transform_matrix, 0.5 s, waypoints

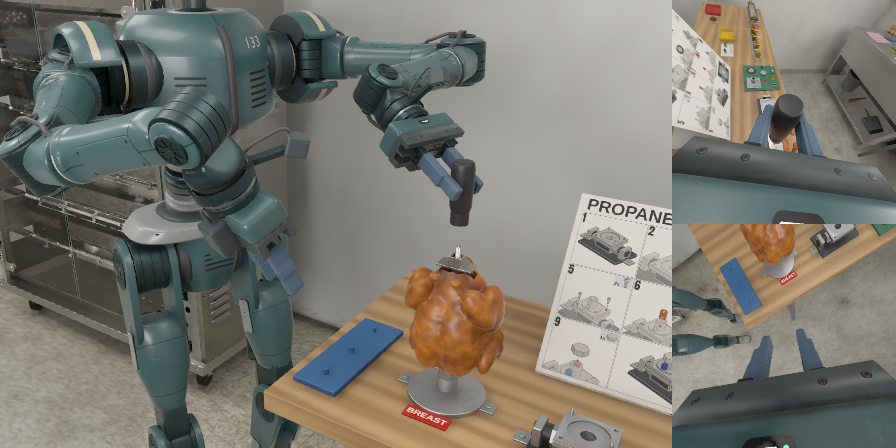R 608 -180 1130, -2 47 -88, 100 4 0, 34. L 600 114 1176, 87 3 -49, 3 -100 -1, 31. Base. Camera 1189 -523 1468, -75 54 -38, 58 81 1
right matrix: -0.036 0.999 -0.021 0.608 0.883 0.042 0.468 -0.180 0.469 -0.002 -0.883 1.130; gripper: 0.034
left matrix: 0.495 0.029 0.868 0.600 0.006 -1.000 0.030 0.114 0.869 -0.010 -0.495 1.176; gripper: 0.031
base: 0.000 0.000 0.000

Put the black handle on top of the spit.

right matrix: -0.035 0.999 -0.022 0.608 0.883 0.041 0.468 -0.180 0.468 -0.003 -0.884 1.130
left matrix: 0.490 0.031 0.871 0.607 0.007 -0.999 0.032 0.110 0.871 -0.009 -0.490 1.176; gripper: 0.001
